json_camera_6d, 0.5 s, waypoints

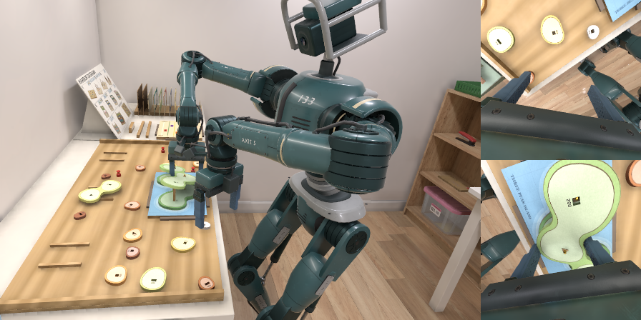R -175 59 1036, -10 90 42, -99 -4 -14, 76. L -54 126 765, -9 91 41, 66 -26 71, 104. Base. Camera 574, 9 -90 -42
{"right": {"position": [-0.175, 0.059, 1.036], "rotation": [0.114, 0.426, -0.897, -0.989, -0.039, -0.144], "gripper": 0.076}, "left": {"position": [-0.054, 0.126, 0.765], "rotation": [-0.747, -0.335, 0.574, 0.659, -0.259, 0.706], "gripper": 0.104}, "base": [0.000, 0.000, 0.000]}

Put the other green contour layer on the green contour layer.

{"right": {"position": [-0.177, 0.088, 1.052], "rotation": [0.120, 0.427, -0.896, -0.990, -0.021, -0.143], "gripper": 0.091}, "left": {"position": [-0.056, 0.127, 0.766], "rotation": [-0.750, -0.334, 0.571, 0.656, -0.260, 0.709], "gripper": 0.104}, "base": [0.000, 0.000, 0.000]}
